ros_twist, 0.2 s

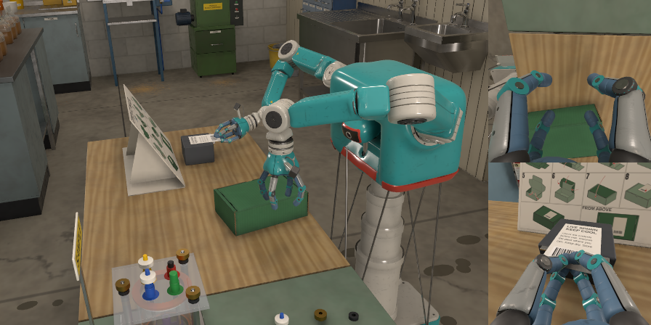R 473 -424 76, 96 19 -19, 0 -72 -69, 0, tips 0 -6 123, 7 0 123, 0 6 123, -7 0 123. L 488 272 178, 1 6 -100, 72 69 5, 63, tips 0 38 123, 38 0 123, 0 -38 123, -39 0 124. Base. Camera 875 1257 777, -26 -87 -43, -95 30 -3

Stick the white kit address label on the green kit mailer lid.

right_twist: {linear: {x: 0.001, y: 0.000, z: 0.027}, angular: {x: 0.00, y: 0.00, z: 0.00}}
right_gripper: {position: 0.000}
right_thumb: {thumb_x: 0.000, thumb_y: 0.000, thumb_z: 0.000}
right_index: {index_x: 0.000, index_y: 0.000, index_z: 0.000}
right_middle: {middle_x: 0.000, middle_y: 0.000, middle_z: 0.000}
right_ring: {ring_x: 0.000, ring_y: 0.000, ring_z: 0.000}
left_twist: {linear: {x: 0.000, y: 0.000, z: 0.000}, angular: {x: 0.00, y: 0.00, z: 0.00}}
left_gripper: {position: 0.063}
left_thumb: {thumb_x: 0.000, thumb_y: 0.000, thumb_z: 0.000}
left_index: {index_x: 0.000, index_y: 0.000, index_z: 0.000}
left_middle: {middle_x: 0.000, middle_y: 0.000, middle_z: 0.000}
left_ring: {ring_x: 0.000, ring_y: 0.000, ring_z: 0.000}
cmd_vel: {linear: {x: 0.000, y: 0.000}, angular: {z: 0.00}}
